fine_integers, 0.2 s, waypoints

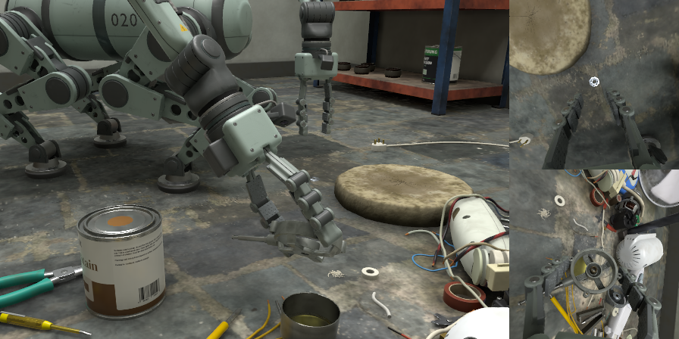R 522 -552 114, 61 -15 -78, 52 -66 54, 90. L 448 3 126, 3 -4 -100, -80 -60 0, 46. Camera 594 -1053 361, -25 92 -31, 96 26 1
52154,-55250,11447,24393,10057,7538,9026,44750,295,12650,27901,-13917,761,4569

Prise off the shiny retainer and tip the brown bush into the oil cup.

52382,-58752,10398,24426,8655,5809,8092,44833,229,13184,27891,-13904,701,4569
